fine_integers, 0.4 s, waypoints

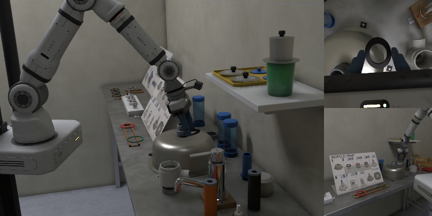R 621 65 973, 31 -2 -95, -7 -100 0, 56. Base. Camera 789 -1272 1450, -19 94 -28, 98 18 -5
62082,6545,97308,30867,-1128,4989,5618,0,0,0

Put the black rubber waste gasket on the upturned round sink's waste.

57900,17002,100912,30753,1121,6960,5504,-4,0,0
